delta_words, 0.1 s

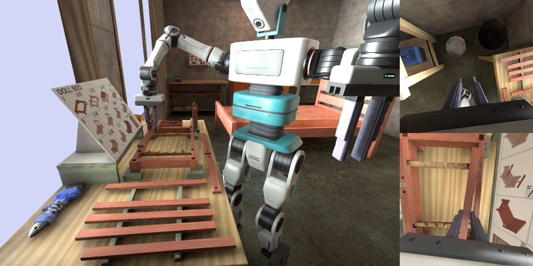R -232 308 861, 0 100 0, -100 0 4, 23. L 303 170 333, 0 100 0, -100 0 1, 28. Base. Camera 425, 0 36 93, 100 -1 0

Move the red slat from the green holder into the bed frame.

R left 7 down 14 near 29 tipnear 1 ccw 5 close 23 L right 0 tipaway 0 B500500500
